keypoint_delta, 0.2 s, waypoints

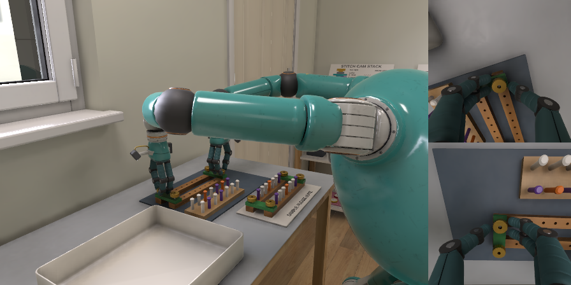R 15 391 1081, 0 100 1, -53 1 -85, 29, tips 0 -24 145, 12 22 146, -12 23 146. L -168 393 930, 0 100 -1, -55 1 84, 29, tips 0 24 145, 12 -23 146, -12 -23 147. Base. Camera 445, -1 27 96, 100 2 0

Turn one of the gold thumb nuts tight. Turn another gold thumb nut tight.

R499500500479499511522500488t500500500i500500500m500501500 L500498499480501486519501514t500500500i500500500m500500500
